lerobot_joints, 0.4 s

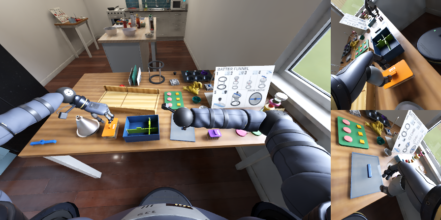R joints 68 30 -88 119 38 -113 121, 462 -120 125, 0 0 -100, 77 -64 0, 24, tips 15 28 124, 24 66 125, 7 66 126, -10 41 66, -22 39 59. L joints 64 65 -76 82 118 -69 -80, 505 346 110, 0 0 -100, -8 100 0, 24, tips 15 -27 124, 23 -66 125, 6 -66 125, -10 -41 66, -22 -39 60. Torso joints 768. Base. Head 0 49. Camera 128 0 637, 66 0 -75, 0 -100 0
{"right_j1.pos": 68.1, "right_j2.pos": 30.2, "right_j3.pos": -87.8, "right_j4.pos": 119.2, "right_j5.pos": 38.4, "right_j6.pos": -113.2, "right_j7.pos": 121.4, "right_grip.pos": 25, "right_thumb_x.pos": 15.2, "right_thumb_y.pos": 27.6, "right_thumb_z.pos": 124.4, "right_index_x.pos": 23.9, "right_index_y.pos": 66.4, "right_index_z.pos": 125.2, "right_middle_x.pos": 6.7, "right_middle_y.pos": 66.3, "right_middle_z.pos": 125.6, "right_ring_x.pos": -9.7, "right_ring_y.pos": 40.7, "right_ring_z.pos": 66.3, "right_little_x.pos": -21.7, "right_little_y.pos": 38.9, "right_little_z.pos": 59.5, "left_j1.pos": 64.5, "left_j2.pos": 65.0, "left_j3.pos": -75.9, "left_j4.pos": 81.5, "left_j5.pos": 117.9, "left_j6.pos": -69.1, "left_j7.pos": -79.6, "left_grip.pos": 25, "left_thumb_x.pos": 15.1, "left_thumb_y.pos": -27.4, "left_thumb_z.pos": 124.4, "left_index_x.pos": 23.5, "left_index_y.pos": -66.3, "left_index_z.pos": 125.4, "left_middle_x.pos": 6.3, "left_middle_y.pos": -66.4, "left_middle_z.pos": 125.5, "left_ring_x.pos": -9.8, "left_ring_y.pos": -40.5, "left_ring_z.pos": 65.7, "left_little_x.pos": -21.6, "left_little_y.pos": -39.2, "left_little_z.pos": 59.6, "t1.pos": 768.4, "forward.pos": 0.0, "left.pos": 0.0, "turn_left.pos": 0.0, "pan.pos": -0.1, "tilt.pos": 48.7}

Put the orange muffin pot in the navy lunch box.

{"right_j1.pos": 68.2, "right_j2.pos": 30.2, "right_j3.pos": -87.8, "right_j4.pos": 119.1, "right_j5.pos": 38.4, "right_j6.pos": -113.1, "right_j7.pos": 121.4, "right_grip.pos": 25, "right_thumb_x.pos": 15.4, "right_thumb_y.pos": 27.5, "right_thumb_z.pos": 124.4, "right_index_x.pos": 23.9, "right_index_y.pos": 66.4, "right_index_z.pos": 126.0, "right_middle_x.pos": 6.7, "right_middle_y.pos": 66.5, "right_middle_z.pos": 125.7, "right_ring_x.pos": -9.7, "right_ring_y.pos": 40.7, "right_ring_z.pos": 65.9, "right_little_x.pos": -21.6, "right_little_y.pos": 38.8, "right_little_z.pos": 59.4, "left_j1.pos": 63.2, "left_j2.pos": 64.2, "left_j3.pos": -76.0, "left_j4.pos": 80.5, "left_j5.pos": 117.7, "left_j6.pos": -68.1, "left_j7.pos": -80.5, "left_grip.pos": 25, "left_thumb_x.pos": 15.2, "left_thumb_y.pos": -27.3, "left_thumb_z.pos": 124.5, "left_index_x.pos": 23.4, "left_index_y.pos": -65.9, "left_index_z.pos": 125.5, "left_middle_x.pos": 6.3, "left_middle_y.pos": -66.8, "left_middle_z.pos": 125.5, "left_ring_x.pos": -9.9, "left_ring_y.pos": -40.8, "left_ring_z.pos": 65.3, "left_little_x.pos": -21.4, "left_little_y.pos": -39.3, "left_little_z.pos": 59.6, "t1.pos": 768.4, "forward.pos": 0.0, "left.pos": 0.0, "turn_left.pos": 0.0, "pan.pos": -0.1, "tilt.pos": 48.7}
